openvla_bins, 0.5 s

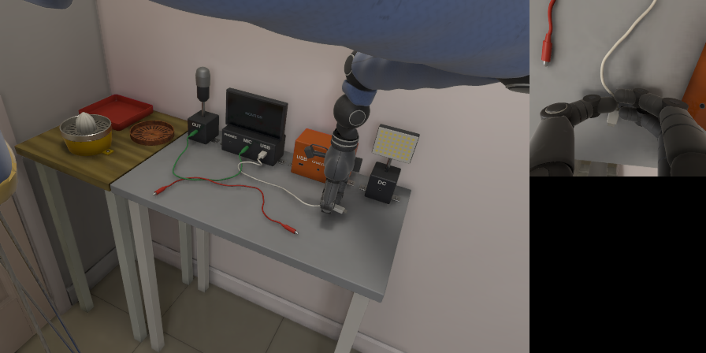R 164 74 963, -9 82 57, 35 -51 79, 0, tips 0 -12 157, 15 4 157, -15 13 160. Base. Camera 1415, 8 -82 -57

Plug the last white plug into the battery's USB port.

129 119 122 128 128 128 0 128 128 128 128 128 128 128 128 128 128 128 128
